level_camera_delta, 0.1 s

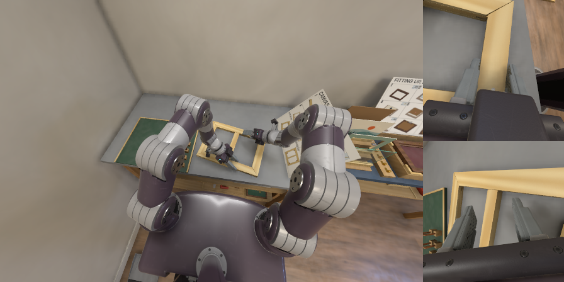R 216 658 490, -48 64 59, 81 58 4, 54. L 128 718 328, 64 70 -31, -37 -7 -93, 40. Base. Camera 740, 0 83 56, 100 0 0

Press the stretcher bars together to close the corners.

R503501484487532517500 L500500500500500500489 B500500500
